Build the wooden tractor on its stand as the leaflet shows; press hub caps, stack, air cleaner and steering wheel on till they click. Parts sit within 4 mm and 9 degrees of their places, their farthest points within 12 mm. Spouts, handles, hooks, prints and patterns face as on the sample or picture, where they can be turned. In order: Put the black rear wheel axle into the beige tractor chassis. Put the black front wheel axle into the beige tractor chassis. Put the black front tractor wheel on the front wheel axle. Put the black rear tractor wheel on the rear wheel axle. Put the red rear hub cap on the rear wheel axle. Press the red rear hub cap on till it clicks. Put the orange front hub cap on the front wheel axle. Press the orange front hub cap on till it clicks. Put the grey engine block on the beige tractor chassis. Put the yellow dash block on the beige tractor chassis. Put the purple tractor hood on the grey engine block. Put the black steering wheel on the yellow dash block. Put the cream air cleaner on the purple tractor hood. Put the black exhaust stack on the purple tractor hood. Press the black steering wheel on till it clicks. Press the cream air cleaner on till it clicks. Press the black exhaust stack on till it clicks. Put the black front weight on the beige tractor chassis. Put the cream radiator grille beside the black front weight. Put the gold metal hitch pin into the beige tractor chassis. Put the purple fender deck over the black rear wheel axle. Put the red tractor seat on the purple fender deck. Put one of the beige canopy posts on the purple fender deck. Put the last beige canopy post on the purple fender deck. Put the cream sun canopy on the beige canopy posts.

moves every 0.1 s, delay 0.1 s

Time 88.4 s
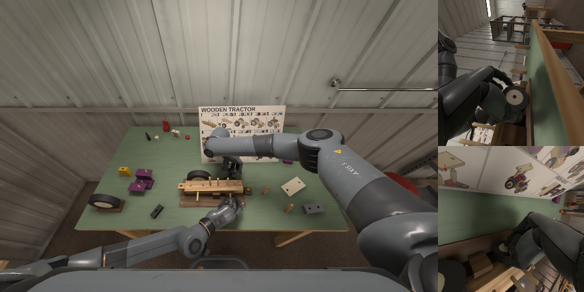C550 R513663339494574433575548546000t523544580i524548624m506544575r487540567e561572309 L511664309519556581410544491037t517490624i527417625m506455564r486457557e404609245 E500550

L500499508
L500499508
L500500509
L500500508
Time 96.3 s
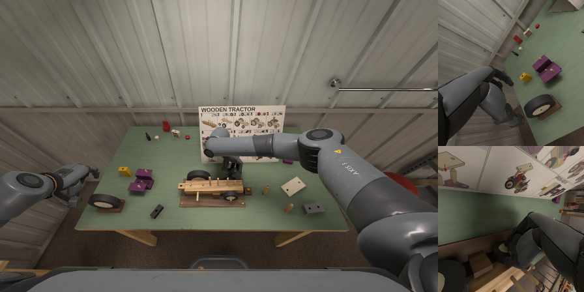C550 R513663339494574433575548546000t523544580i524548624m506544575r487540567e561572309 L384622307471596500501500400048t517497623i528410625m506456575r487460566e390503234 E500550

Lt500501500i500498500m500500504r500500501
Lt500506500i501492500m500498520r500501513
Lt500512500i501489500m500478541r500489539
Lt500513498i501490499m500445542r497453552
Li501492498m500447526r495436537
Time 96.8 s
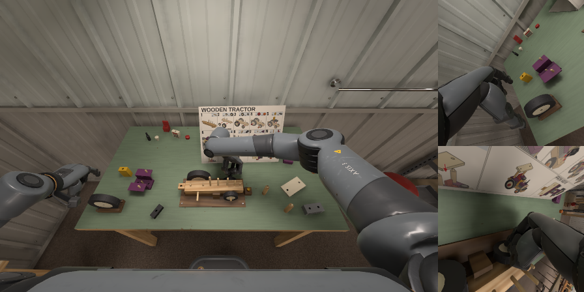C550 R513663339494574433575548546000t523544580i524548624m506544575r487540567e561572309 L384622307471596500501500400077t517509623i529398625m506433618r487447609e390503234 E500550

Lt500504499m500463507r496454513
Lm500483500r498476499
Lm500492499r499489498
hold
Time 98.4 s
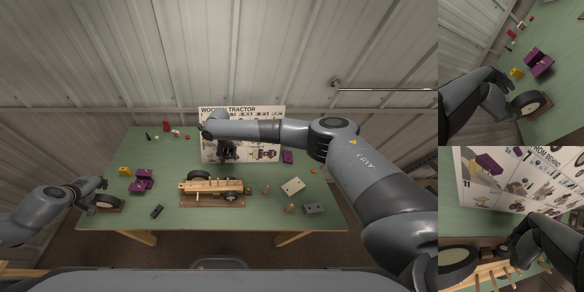C550 R504646349490576435552559561000t523544580i524548624m506544575r487540567e564564311 L384639307471596500501500400047t517487624i526424625m506422625r485423621e379519237 E500550

R480496514500488514500 Lt500499500i500499500m500501500
R481499514498488515500 Lt499500500i500497500
R480501513498488515500 Lt500499500
R481503512497488514500
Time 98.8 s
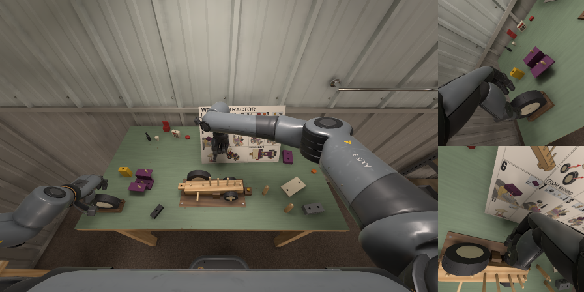C550 R494644355486571431524570568000t523544580i524548624m506544575r487540567e559566311 L384639307471596500501500400042t517483624i526425625m506424624r485423621e379519237 E500550

R480505508496488513500
R481510501496489512500
R481514493496490511500
R482519485495491510500
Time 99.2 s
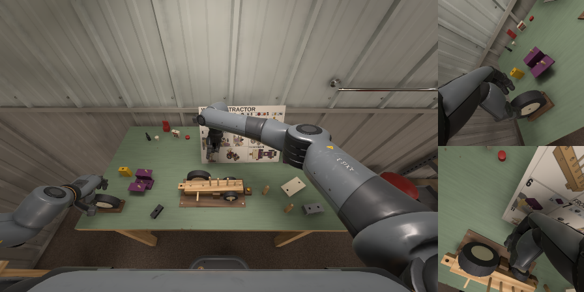C550 R487647356486565425502576565000t523544580i524548624m506544575r487540567e551569310 L384639307471596500501500400042t517483624i526424625m506424624r485423621e379519237 E500550

R483522479495491509500
R485523477495492508500
R487521478496494506500
R491516483497496504500
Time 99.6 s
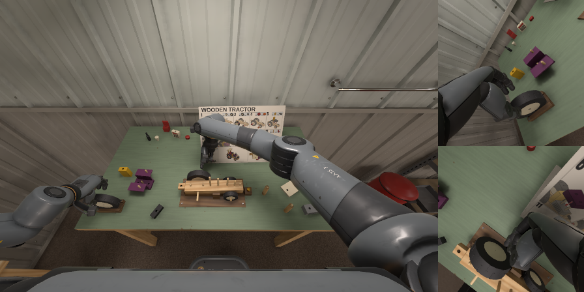C550 R480656348488557419484580558000t523544580i524548624m506544575r487540567e544576307 L384639307471596500501500400042t517482624i526424625m506424624r485423621e379519237 E500550

R495509490498497503500
R498504496
hold
hold
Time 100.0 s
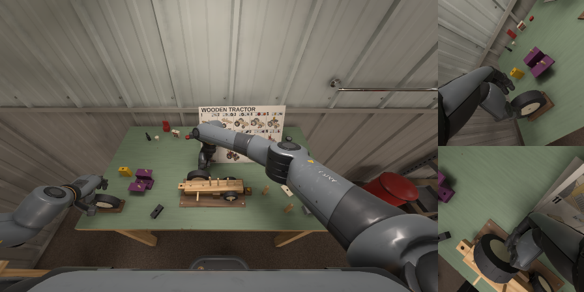C550 R478659344489554417480581555000t523544580i524548624m506544575r487540567e542579305 L384639307471596500501500400042t517482624i526424625m506424624r485423621e379519237 E500550

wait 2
R500499499 L500501500
R500499498 L500503500
R501499496 L500507499
R501498495 L500510499501501500500t500497500i500503500m500503500r500503500
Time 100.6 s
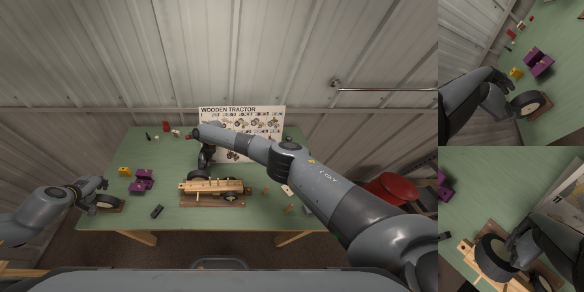C550 R478659343489555417480581556000t523544580i524548624m506544575r487540567e543579305 L384640307471596500501500400042t517482624i526424625m506424624r485423621e379520237 E500550

R501499495 L501513500t500496499i500502500m500501500
R501499496 L501515500t501488498i500506499m500503499r500503500
R501500497 L500516499t500497500i500501500m500501500
R500500498 L500515499t500502500
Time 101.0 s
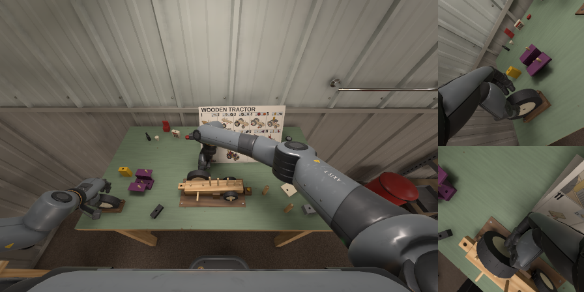C550 R478659341489555417480581556000t523544580i524548624m506544575r487540567e547579305 L384647307471596501500501400030t517474623i526429624m506427624r485427621e376527237 E500550

R500500499 L500510500t499505501
L500506500
hold
hold
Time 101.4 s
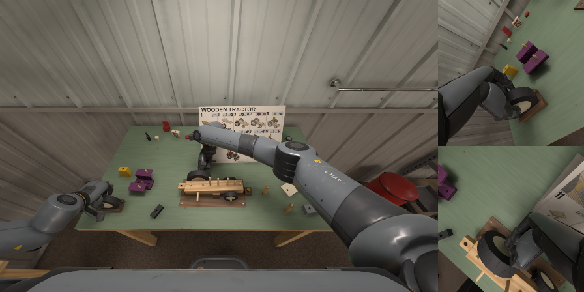C550 R478659341489554417480581556000t523544580i524548624m506544575r487540567e547580305 L384650307471596501500501400036t517479624i526427625m506427624r485427621e375531237 E500550

Lt500496500i500503500m500503500r500503500
Lt500491500i499508500m500508500r501509500
Lt500495500i499506500m500506500r501506500
Lt501491498i500504499m500502499r500505500
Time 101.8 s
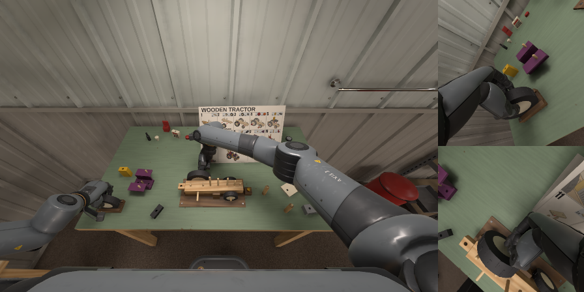C550 R478659341489554417480581556000t523544580i524548624m506544575r487540567e547580305 L384650307471596501500501400025t517474624i525432625m506432625r486433621e375531237 E500550

Lt502481494i499509497m500503498r500503500
Lt503471489i499515495m500507497r500505498
Lt503471489i499517495r501507498
Li499518494m500508498
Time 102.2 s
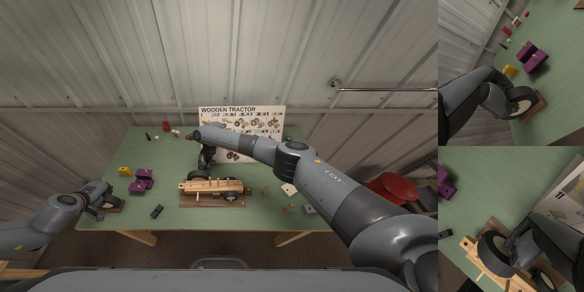C550 R478659341489554417480581556000t523544580i524548624m506544575r487540567e547580305 L384650307471596501500501400020t517470623i525433624m506433624r486434621e375531237 E500550

Lr500506498
L500496500
L500492500
L501485500
L504480499500500499500
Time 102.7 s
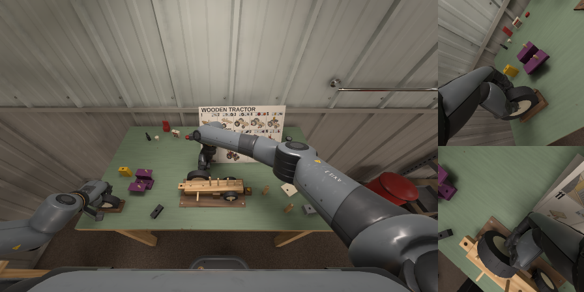C550 R478659341489554417480581556000t523544580i524548624m506544575r487540567e547580305 L384649307471596501500501400020t517471623i525434624m506434624r486435621e375529237 E500550

L513479498499501497500
L523482496499502493500
L534488494500503489500
L541492493500503487500
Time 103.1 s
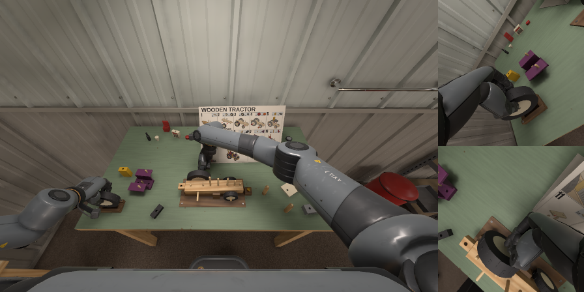C550 R478659341489554417480581556000t523544580i524548624m506544575r487540567e547580305 L389641306476597500499500400020t517471623i525434624m506434624r486435621e379520237 E500550

L545496491500503486500
L547498491500503485500
L548500490500503485500
L548502490501502485500
